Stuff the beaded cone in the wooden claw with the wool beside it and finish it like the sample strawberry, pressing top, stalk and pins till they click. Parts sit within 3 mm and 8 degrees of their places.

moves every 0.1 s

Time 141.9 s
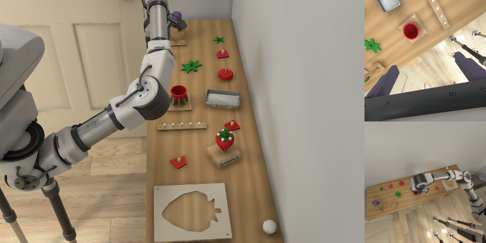C546 R480717542500600500468500405110e478685455

R500500500500500500460
R504500495500499499460
R509501486499498498460
R516504474499497498500
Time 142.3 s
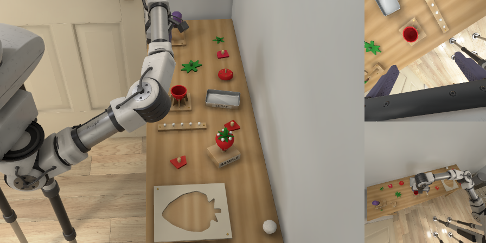C546 R482718538502600499470500405103e478684453

R522507464499497498500
R527511457499497498460
R529512454499497498466
R530514452499497498500
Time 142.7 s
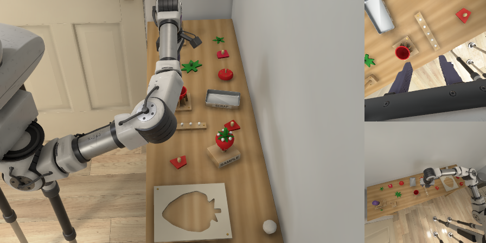C546 R493722521505600499474500403048e482686437

R530514452499497498500
R530515452499497498500
R530515453499497497500
R530515453500497497500
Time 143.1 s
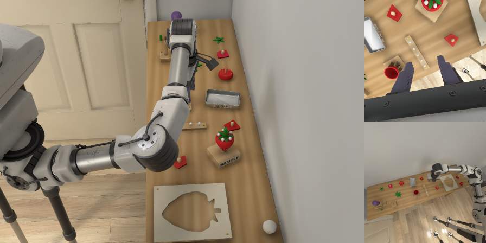C546 R505728502509600498478500402048e483690419

R530515453500496497500
R530516452499496498500
R530516452499497498500
R530516453499497498500
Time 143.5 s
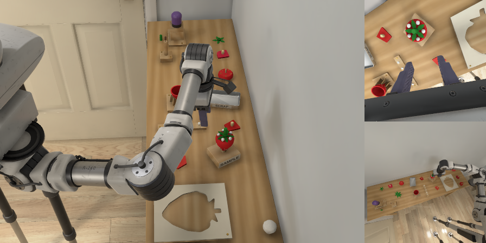C546 R517734483512599498483500401048e481695403

R529516453499497497500
R529517453499497497500
R529518453499497497500
R530518453500497497500
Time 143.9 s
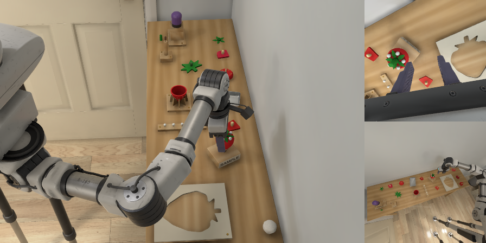C546 R529741464516599498488500401048e477700389

R530518453500497497500
R529518453500497497500
R529519454499497497500
R529519454499497497500e490517481
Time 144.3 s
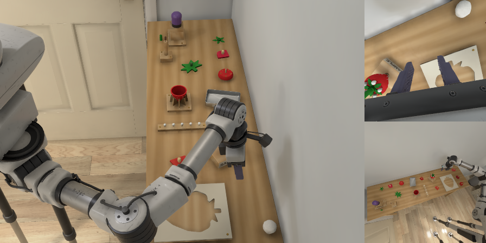C546 R541748446520598498492500400048e472705379

R529520454499497497500
R528521454500497497500
R528522454500497497500
R527523457500497497500
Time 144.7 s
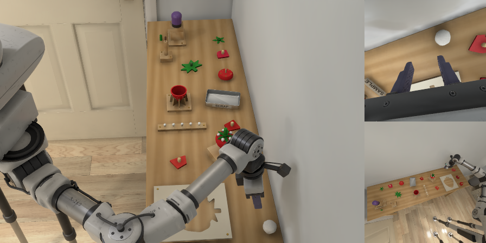C546 R552757427523597500496500400048e469712373

R525524461499497497500
R519522470499497497500
R513519480500497497500
R506513490500497498500
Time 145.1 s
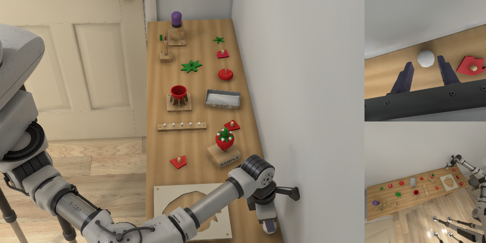C546 R559765416527596500501500400048e467717370

hold
hold
hold
hold
R501505501
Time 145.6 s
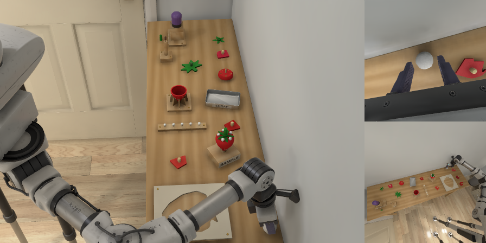C546 R560766416527596500502500400048e466718370

R502511503
R501514503
R500512501
R500508500
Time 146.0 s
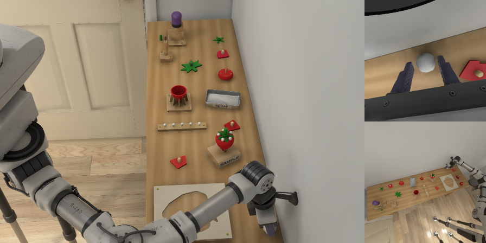C546 R560771417527596500502500400048e467720370

R500505500
hold
R500501500
R500500500500500500472
hold
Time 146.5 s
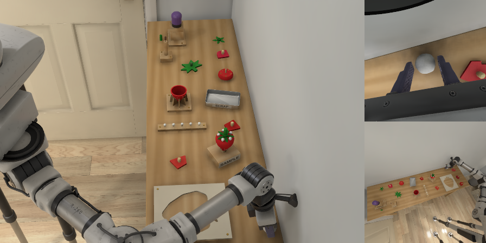C546 R560772417527596500502500400048e467721370

hold
hold
hold
hold
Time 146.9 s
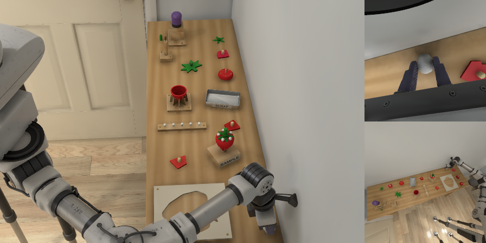C546 R560772417527596500502500400028e467721370

hold
hold
hold
R500493500
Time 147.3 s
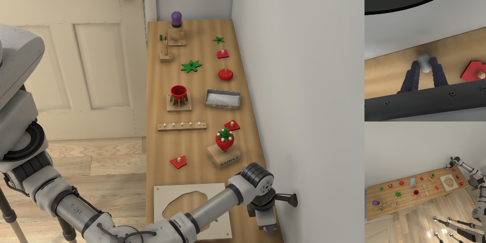C546 R560772417527596500502500400024e467721370

R498485500500500500495
R489474499
R476470498
R462469497
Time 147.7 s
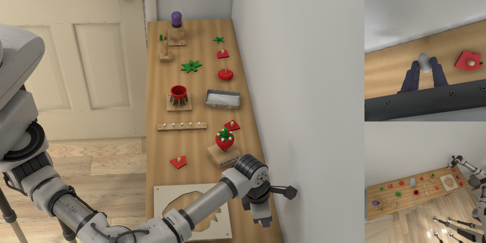C546 R554762416528596500502500400023e464716367

R452474497e470490473
R446479496e467495472
R443483496501500501500
R442485496
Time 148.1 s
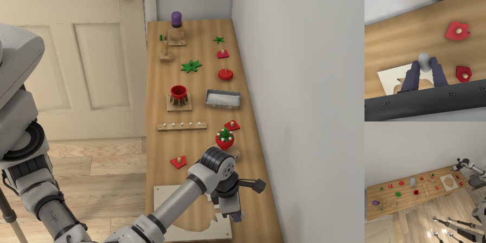C546 R532753415528596500502500400023e451713356

R442488496
R441490496
R441491496
R440493496
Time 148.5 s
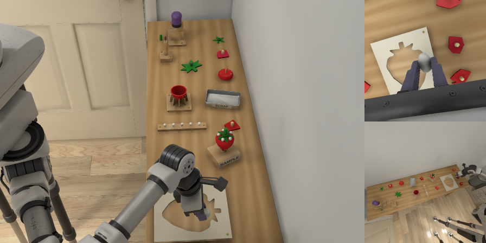C546 R509749413528596500502500400023e435711348

R441494496
R441496496e457505486
R443496497501500501500e456508487
R451498497e462509491
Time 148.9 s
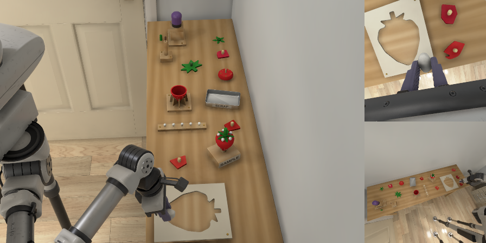C546 R486748411528596500502500400023e418712342

R462499497e469506494
R478500499
hold
R499500500
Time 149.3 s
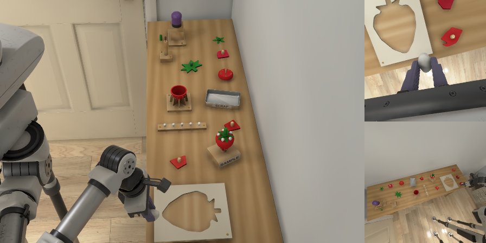C546 R478748411527596500502500400023e410714340

hold
hold
B500501500
B500504502
B500508504
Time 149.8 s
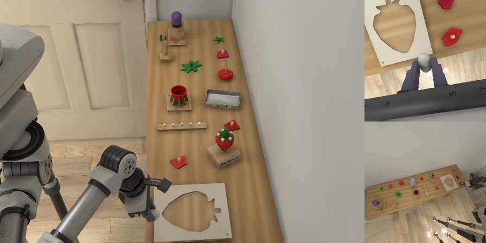C546 R478748411527596501502500400023e410714341

B499513507
B499518508
B498522510
B498526512
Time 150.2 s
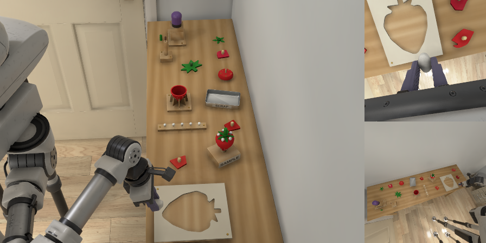C546 R480748420527596501504500400023e414714348

B498530515
B498534516
B498537518
B497540519
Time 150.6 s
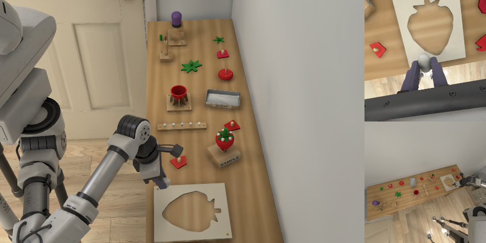C546 R485748439527596502508500400023e422714364

B497542520
B497544521
B497545522
B496546522
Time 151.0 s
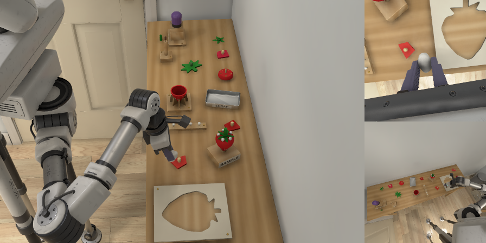C546 R490748465527596504514500401023e431714386

B496547522
B496548522
B497548523
B497547523
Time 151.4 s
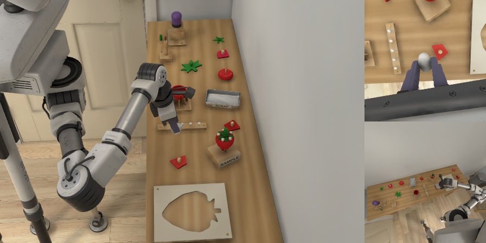C546 R493748493527596506520500402023e439714411

B497545522
B496543521
B497541520
B497539519
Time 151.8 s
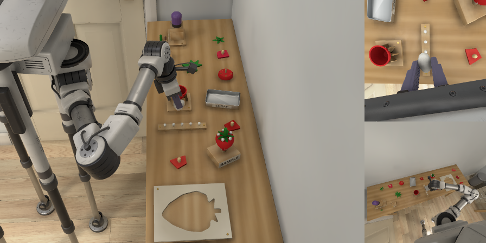C546 R495748519526596507526500403023e446714434

B498536517
B498533515
B498530514
B498526512
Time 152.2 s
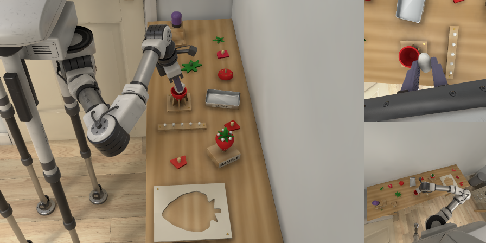C546 R495748539526596508530500405023e450714452

B498521510
B499517508
B499513506
B500508504
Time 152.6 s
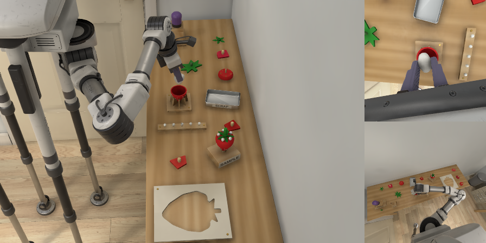C546 R494748550526596509533500406023e452714461

hold
hold
hold
hold
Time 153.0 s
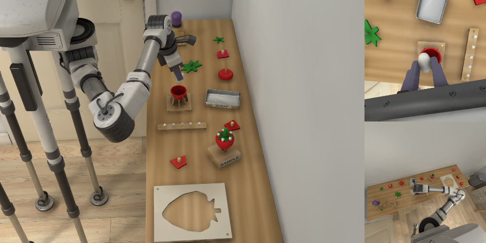C546 R495748551526596509533500406023e452714462

hold
R499506497499500502500
R499513494499500503500
R499520493499500503500
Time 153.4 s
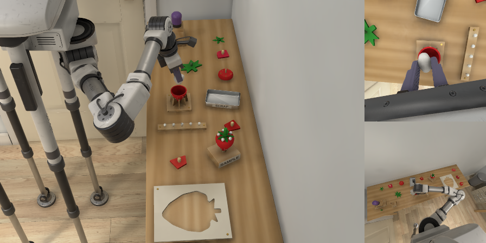C546 R494750550524597508533500406023e451715462

R499522495499500502500
R499522498
R499519500
R500515500
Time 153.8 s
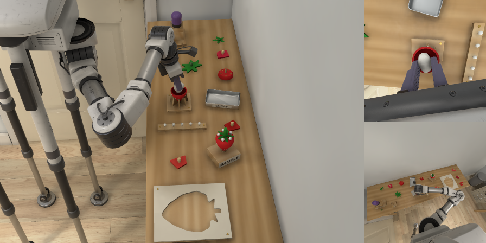C546 R494759549522597507533500406023e450719461

R500510500500500500523
R500506500
hold
hold
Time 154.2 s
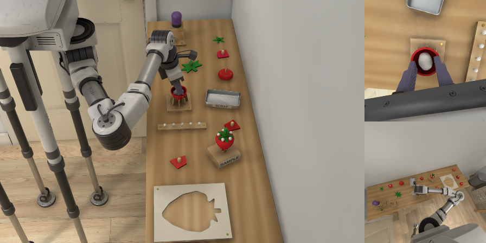C546 R494761549522597507533500406041e450721461

hold
hold
hold
hold
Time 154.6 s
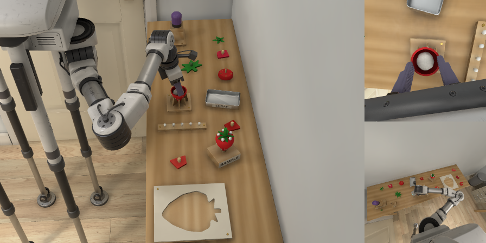C546 R494761549522597508533500406046e450721461

hold
hold
hold
hold
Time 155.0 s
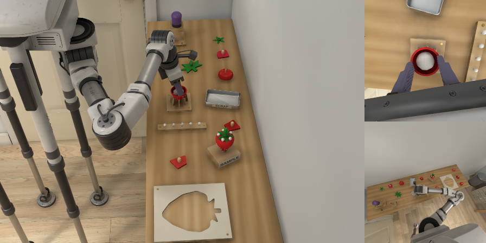C546 R494761549522597508533500406046e450721461

hold
R500492500
R502486501
R512490509499500502500
R523499519499500504472
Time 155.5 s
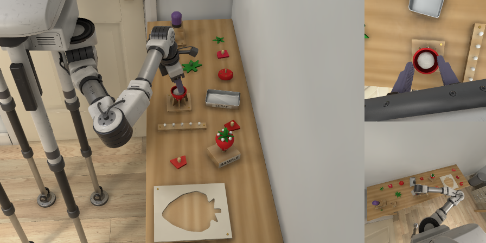C546 R496758550521597507533500406046e452718462

R533504528499500505500
R537505531498500504500
R539505533498500504500
R539506533498500504500
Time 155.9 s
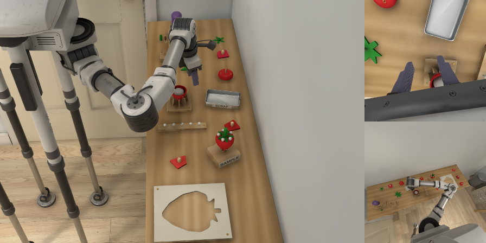C546 R510759562514599505533500406046e471715475

R540506533499500504500
R540507533499500503500
R540507533499500503500
R539508532498500504500
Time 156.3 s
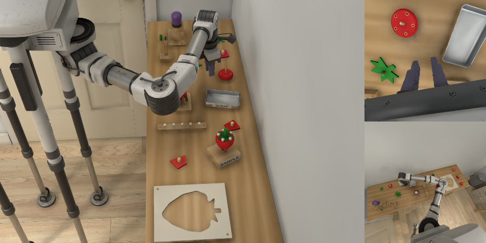C546 R525762575508600503533500406018e486714490

R536509530498500504500
R531510526499500504500
R523510519499500503500
R515509512499500503500
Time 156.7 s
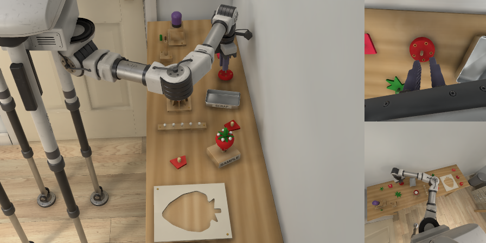C546 R538766586502600501533500406018e495715506

R507506506499500502500
hold
hold
hold
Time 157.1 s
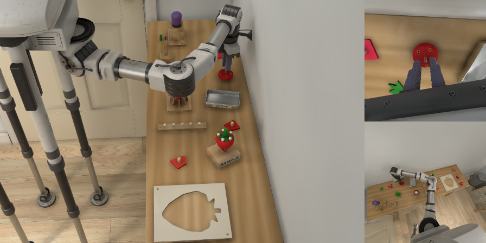C546 R540767587500600500533500406018e496715509

hold
R500502500
R500506500
R500512499
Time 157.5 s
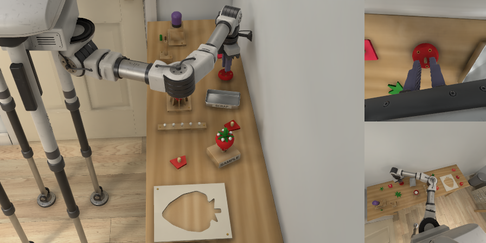C546 R540769587500600500533500406018e496716508

R500515499
R500512500
R500507501
hold
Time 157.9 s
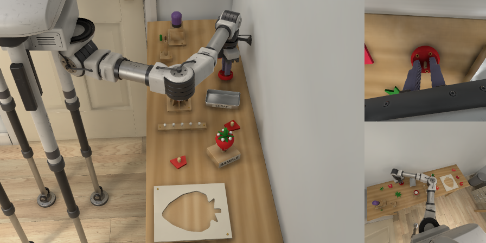C546 R540773587500600500533500406018e496718508

hold
R500500499500500500494
hold
R500500500
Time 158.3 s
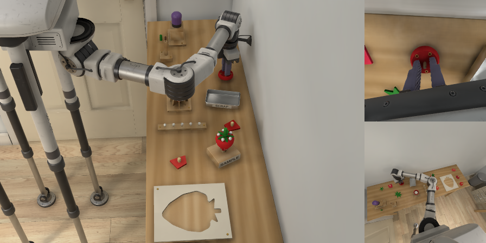C546 R540773587500600500533500406018e496718508

hold
R500500500500500500496
hold
R500500500500500500497
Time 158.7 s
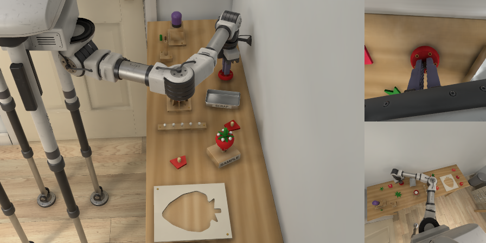C546 R540773587500600500533500406005e496718508

hold
hold
hold
R500493500500500500497
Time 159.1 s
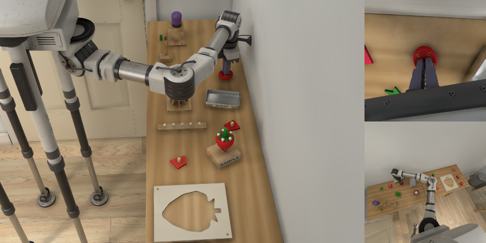C546 R540773587500600500533500406004e496718508

R498485499
R491478492500499500500e495493490
R482476484500498500504
R472476476
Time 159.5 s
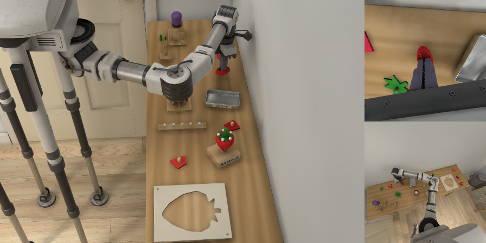C546 R535764583500600500535500406002e495715504

R465478471500498501500
R461481468500498501504
R460484467500498501500
R460486467500498501500
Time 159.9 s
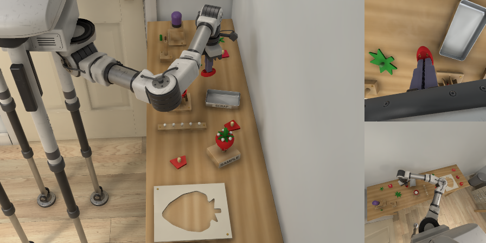C546 R520757570500600500537500407002e485712490

R460487466500498501500
R460489465500498501500e462483463
R459491465500498501500e458483463
R461495468500498501500
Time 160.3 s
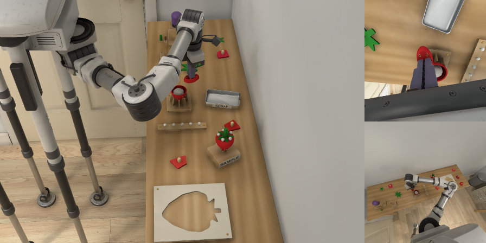C546 R503753556500600500540500408002e471707475

R466500472500498501500
R476505479500498501500
R484508487500498500500
R492506494
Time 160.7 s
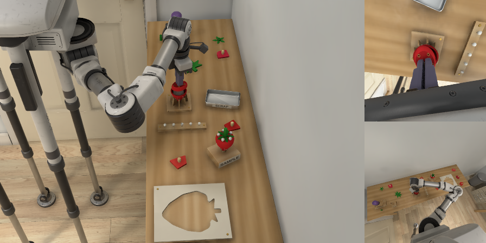C546 R494755549500600500542500409003e460709467

R498503498500499500504
hold
R500500501500500500504
R500500501
